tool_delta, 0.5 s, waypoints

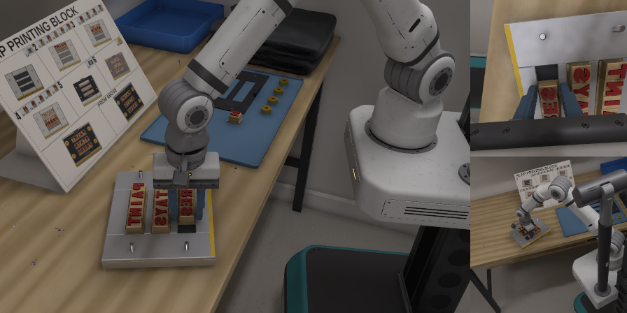R -59 615 668, 0 100 0, -100 0 -7, 35. Camera 655, 3 59 81, 100 -5 0

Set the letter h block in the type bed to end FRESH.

R469490475500500503503
